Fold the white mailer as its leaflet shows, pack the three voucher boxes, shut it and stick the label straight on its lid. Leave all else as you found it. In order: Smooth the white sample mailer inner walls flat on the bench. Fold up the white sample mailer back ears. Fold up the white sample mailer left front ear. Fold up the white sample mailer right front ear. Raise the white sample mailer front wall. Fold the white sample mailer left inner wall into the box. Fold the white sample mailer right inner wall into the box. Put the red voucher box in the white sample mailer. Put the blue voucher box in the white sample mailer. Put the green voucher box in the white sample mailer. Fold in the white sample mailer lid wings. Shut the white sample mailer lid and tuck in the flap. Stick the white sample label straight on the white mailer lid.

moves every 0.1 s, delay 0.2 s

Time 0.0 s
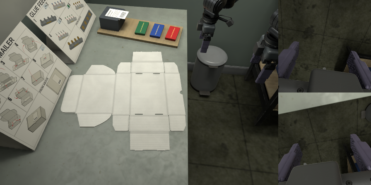C551 R577676468500600500511500599094e651611519 L610650398500600500512500599094e699605409

hold
B500504502
B501514506
B502527511
B503540516
B503550520
B503556522
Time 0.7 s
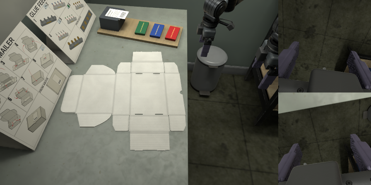C551 R576676458500600500509500600094e649611513 L611651389500600500509500600094e699605403

B504559524
B504560524
B503556523
B502549520
B502540517
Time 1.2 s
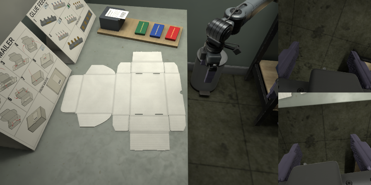C551 R572676412500600500499500600094e640611473 L614650347500600500499500600094e701605370

B502529512
B502516507
hold
hold
hold
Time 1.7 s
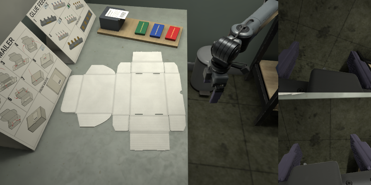C551 R573676394500600500495500600094e637611458 L617650331500600500495500600094e702605357

hold
hold
hold
R485493522500500505488 L474499501500500505488
R469485543500501510477 L448498502500501510477
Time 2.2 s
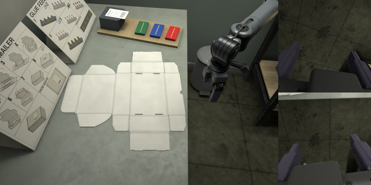C551 R573676396500600500495500600094e637611459 L616650332500600500495500600094e702605357

R462482552500501511500 L437497505500501511500
R465483549500500510465 L440497503500500510464
R467484548500500508500 L441496501500500509500
R466483550500501507480 L440496504500501507461
R465483550500501505500 L441497504500501505500
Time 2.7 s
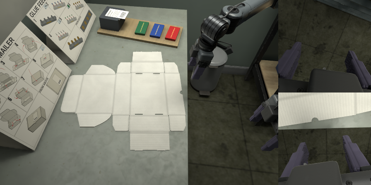C551 R556668418483599499496500600060e637613472 L589649333484599500496500600079e685612357

R467484549500500503488 L444497502500501503478
R468483548 L444497502
R468483549501501500489 L444497503499500501489
R467483549 L444497503499500500500
R469484549500501499488 L444497503500501500488
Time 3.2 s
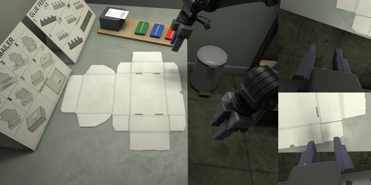C551 R537658446477597499497500600028e635613476 L556648334478597500498500600028e657615353

R469484549500501499500 L444497502500501500500
R468484549500501499489 L444497503500501499488
R468483549 L443497503
R470484546 L448497503
R482490528 L469498502500500500500
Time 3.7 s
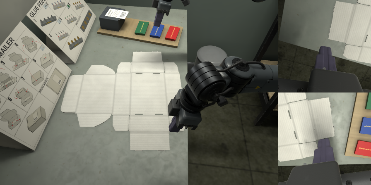C551 R518649473479598499498500600000e621608476 L524646335479598500499500600000e626608350

R495497508500501499500
L502502499
hold
R500500501
R500503500e501504501 L500504500e500504501
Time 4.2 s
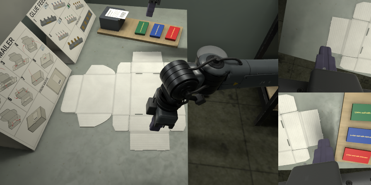C551 R512646483480598499499500600000e612603479 L513646335480598500499500600000e613600350

R501510499e501509501 L501510500e500509501
R500515500e501516501 L501515501e500516500
R500520500e501520501 L500520500e500520500
R500525500e501522501 L500525500e500521501
R500526500e501521501 L500525500e500521501
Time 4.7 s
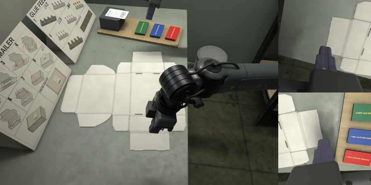C551 R511652483479598500499500600000e612609479 L513653335479598500499500600000e613606350

R500522500e501521501 L501523500e501521500
R500519500e501521501 L500520500e501520500
R500520500e501520500 L500519500e500520500
R500520500e501520500 L500520500e500520500
R500520500e500520501 L500520500e500520500
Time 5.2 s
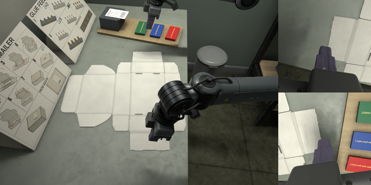C551 R511664483479598500499500600000e612619479 L513664335479598500499500600000e613616351

R500519500e500520501 L500520500e500520500
R500520500e501520500 L500520500e500520500
R500519500e501520500 L500519500e500520500
R500519500e500520500 L500519500e500520500
R500519500e500520500 L500519500e500520500
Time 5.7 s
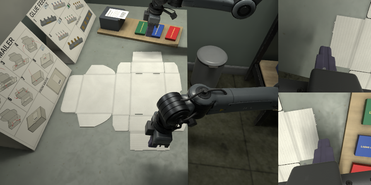C551 R511675483479598500499500600000e612630479 L513675335479598500499500600000e613627351

R500518500e500520500 L500518500e500520500
R500514500e500520499 L500514500e500520499
R500508500e500513499 L500508500e500513499
hold
hold
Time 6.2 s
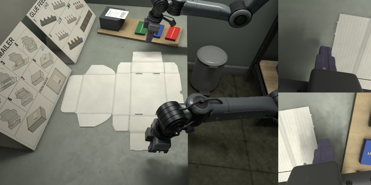C551 R512685483480598500499500600000e612641479 L513685335479598500499500600000e613638350

hold
hold
hold
R499510499 L499510501500500499500
R497520497500500498500 L498520502500500498500
R497523497 L498522503500500498500
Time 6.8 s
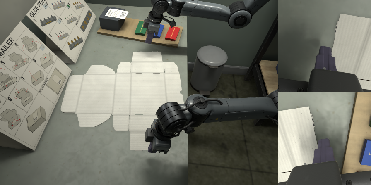C551 R512685483479598500499500600000e612642479 L513685335479598500499500600000e613639350

R497520498501500499500 L497520502500500498500
R499515499 L499516501
R499510499 L500511500
R500506500 L500505500
hold
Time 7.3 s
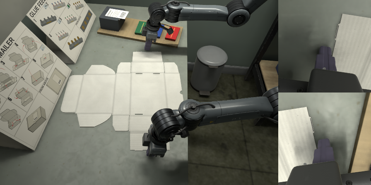C551 R510695482482598501499499600000e610641481 L512695336483599500499500600000e610637351

hold
R500503494 L501502505
R500501490 L501501510
R501501490499499500500 L500501509
R501500496 L500499503
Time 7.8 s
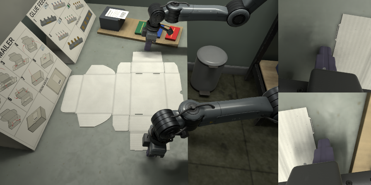C551 R510696482482598501499499600000e610641481 L512696337483599500499500600000e610637351

R500493496 L500493503
R500485495 L500485504
R500481493 L500481507
R500481491 L500482509
R500483489 L501483511
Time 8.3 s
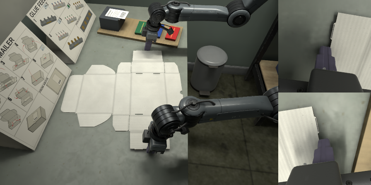C551 R510692479482598500499499600000e610641480 L512692339483598499499501600000e610637352

R502485487 L502485512
R507489486 L507489510
R512493487 L512493506
R517498489 L517498501
R520500491 L519500499
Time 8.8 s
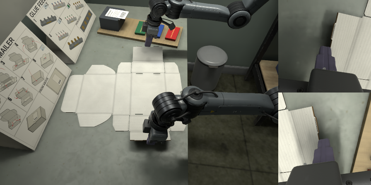C551 R511683475482598501499499600000e611641477 L512683342482598499499501600000e612638351

R521501492 L519501498
R519502492500501499500 L518501497
R512502494 L512501498
hold
hold
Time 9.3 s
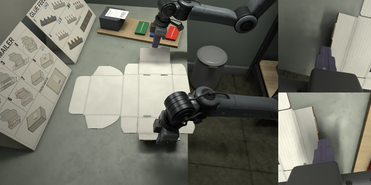C551 R520682471482598501499499600000e619646475 L521682341482598499499501600000e619643350

hold
R501510507499500500500 L501510493
R499517516 L499517484
R492511514 L492511487
R482500507499500501500 L481500494500500501500
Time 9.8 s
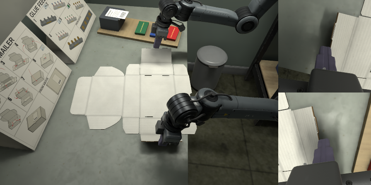C551 R521684472482598501499499600000e620646475 L522683339482598499499501600000e620643350

R469495494500500502500 L469495506500500502500
R463495483500500502500 L464495518500500502500
R462496478500500502500 L463496525500500502500
R463498476500500502500 L464498526500500502500
R468505475500500503500 L469505525500500503500
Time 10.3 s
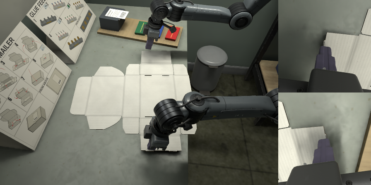C551 R509685472481598500499500600000e610641477 L510685339481598500499500600000e610637352

R476510476500500504500 L476510524500500504500
R488508486500500503500 L488509515500500503500
hold
hold
hold
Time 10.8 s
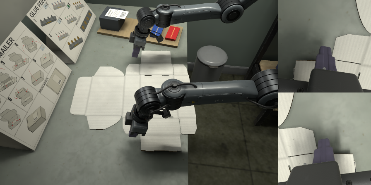C551 R494688460476597500499499600000e597631473 L495688352476597499499500600000e598626357

R500511498500500499500 L499510501500500499500
R500521496500501497500 L499520503500500497500
R500519496 L499519503
R500512496500500499500 L499512503500501499500
R501508495 L501507506
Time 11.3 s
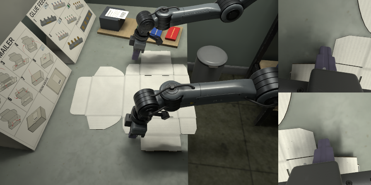C551 R495693459478598500500499600000e596629473 L495692352478598500499500600000e596623357

R500503493 L500503508
R500503492 L500503509
L500503510
L501501508501500500500
L502497507
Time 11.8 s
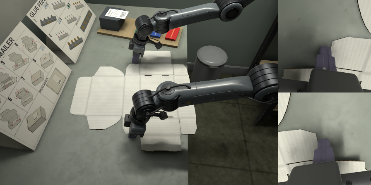C551 R494695457479598501500499600000e594628472 L495695355479598499500501600000e594621358

L502490508
L501483509
L501479513
L501479517
L501483524
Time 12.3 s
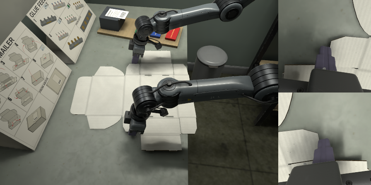C551 R494695457479598501500499600000e594628472 L495691356479598499499501600000e595622359

L502488530
L502495538
L504506544
L502508535
L501515529
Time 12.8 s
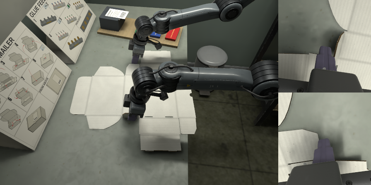C551 R494695457479598501500499600000e594628471 L495682368479598499500501600000e596622364

L501520523
R501503497 L501522515
R501503495 L501519509
R500503492 L501515504
R500501492 L500509501
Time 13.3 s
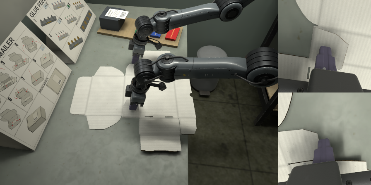C551 R494695457479598501500499600000e594628471 L495692384479598500500500600000e592615371

R501498492
R502490492
R502483492
R501480488
R501480484
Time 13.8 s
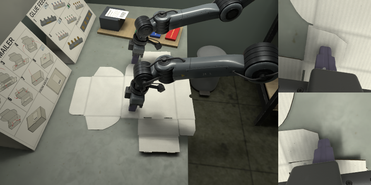C551 R494694456479598502500498600000e594628471 L494693384479598500500500600000e591613371

R501482477
R501486470
R502494463
R503504458
R502510463
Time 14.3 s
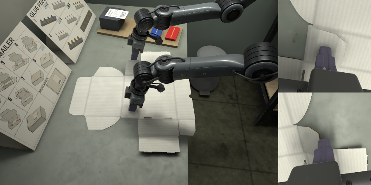C551 R494681447478598502500498600000e594627466 L494693385479598499500501600000e591613371

R500514470499500500500
R501520476
R501522483
R502519490
R502513495
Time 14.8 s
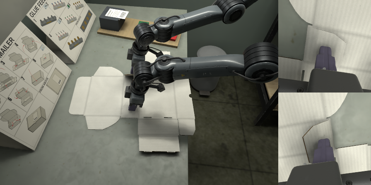C551 R494688430479598500500500600000e591622459 L494693385478598500500500600000e591613371

R502506498
R501502500
hold
hold
R500487502500500502500 L503490496500500501500
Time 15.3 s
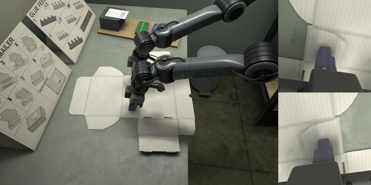C551 R494693427479598500500500600000e589618456 L494693385478598500500500600000e591613371

R500472505500501505500 L502473491500501504500
R504465509500501507500 L503462488500501507500
R509463510500500508500 L507461487500500508500
R519467515500500509500 L518466483500500509500
R530475520500500508500 L529474478500500508500
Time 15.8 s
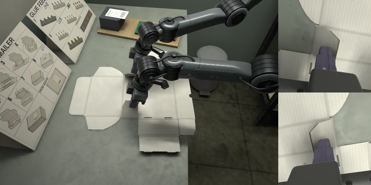C551 R495681429471596500501500600000e595626460 L495681381471596500501500600000e598624370

R542488524501500505500 L540487474500500505500
R546498528501500503500 L545497470500500503500
R548503530 L547502469
R549504530500500501500 L547504468
R548504529 L546504468500500500500
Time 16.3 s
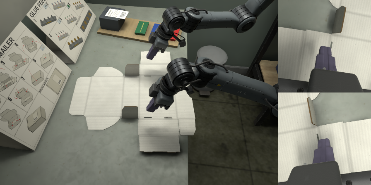C551 R515672442460592500500500600000e615644474 L514672368461592500501500600000e618642359

R548506528500500499500 L546506469
R543515523500500495500 L542514476500500496500
R537524516500501491500 L536523483499500491500
R529529509500500488500 L529529488499500488500
R524531505500500487500 L524531493500500487500
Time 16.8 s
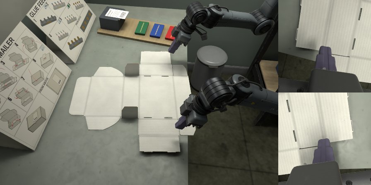C551 R540678457464593500500500600000e641653481 L539678353464593501500500600000e642652352

R515521503500500491500 L515521497500500491500
R505507502500500496500 L505507499500500496500
R500501500
hold
R500501500 L500502500
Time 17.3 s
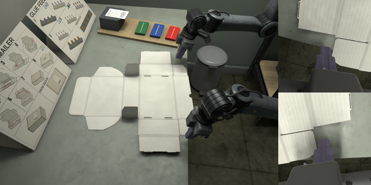C551 R549688459479598500500500600000e647654478 L548688351479598501501500600000e646653350

R500509499501500499500 L501510502500500499500
R499518497500500498500 L501518503500500497500
R499518497500500498500 L500518504
R500513496500500498500 L500513503500500499500
R500508495 L501508505
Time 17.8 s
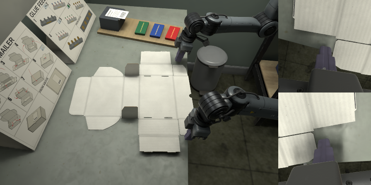C551 R548694458481598500501500600000e646654478 L548693351482598501501500600000e646653351

R500504493 L501503507
R500504492 L500501507
L499501506
L499499505
L500496505500500500500
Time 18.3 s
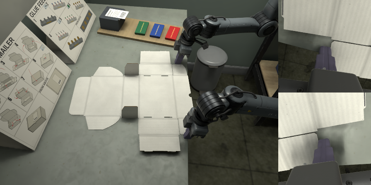C551 R548696457483598501501499600000e645653478 L548696355482598500500500600000e646653352

L500489505
L501483507
L501479510e493498491
L501478513
L501480521501501504500
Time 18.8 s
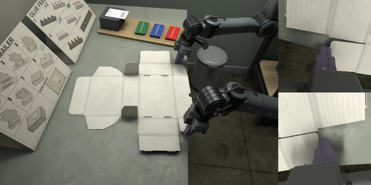C551 R548696457483598501501499600000e644653478 L548691356482598499500501600000e645652349

L501485528501501508500
L502493535502500506500
L503503542502500502500
L501508536
L501514529
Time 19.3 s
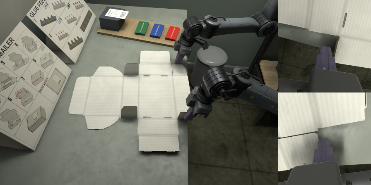C551 R548696456483598501500499600000e644653478 L548683372474597499500501600000e643652345

L501520523501501498500
L501522516501500495500
R500504493 L501520509500500494500
R500504490 L501516504500500495500
R500502490 L500509500500500497500
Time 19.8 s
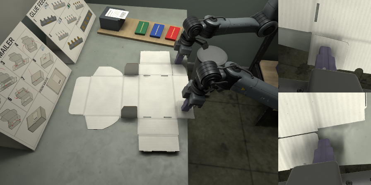C551 R548696456483598501501499600000e644653478 L548692383479598500500500600000e641652351

R501499490
R501492490 L501506499
R501483490
R501479488
R501479484498499501500
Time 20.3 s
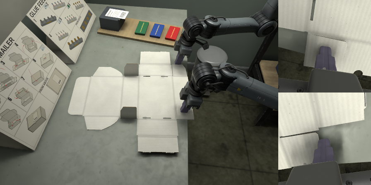C551 R548693455483598502501498600000e644653479 L547694383483598500500500600000e639651354

R501481477498499505500
R501485470499500509500
R500493463498500507500
R499498465
R500505466
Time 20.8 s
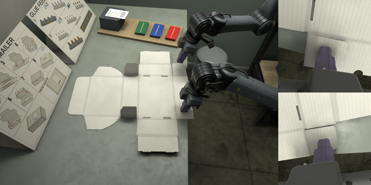C551 R548683442474597501501499600000e641653481 L547694384482598500500500600000e639651354

R501514469
R501520476500500498500
R501522483500499495500
R500518490500499495500
R501513495500500495500
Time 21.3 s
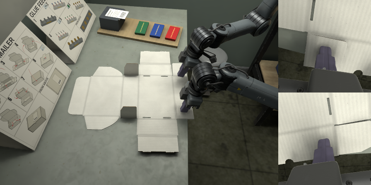C551 R548689428476597501501499600000e636652478 L547694384482598500500500600000e639651354

R501507499500500496500
hold
hold
hold
hold
hold
